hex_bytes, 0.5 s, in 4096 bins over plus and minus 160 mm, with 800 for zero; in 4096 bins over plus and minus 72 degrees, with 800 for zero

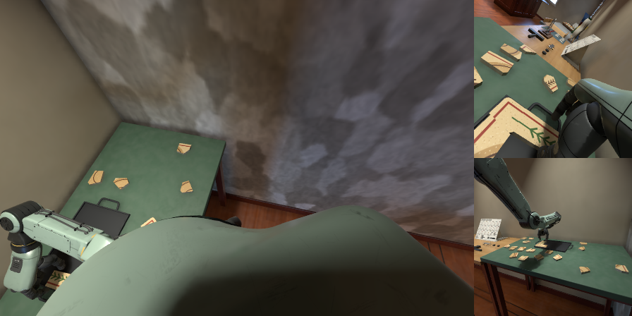R -611 798 25, -2 100 -8, -25 -8 -96, 33, tips 19 20 149, 19 91 150, 8 53 79, -13 50 70. Base. Camera 850, 0 85 53, 100 0 0

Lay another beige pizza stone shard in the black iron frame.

BFE65170482B7EB90B85980B7678017FF8A48017F37FB8598017F8847800800800
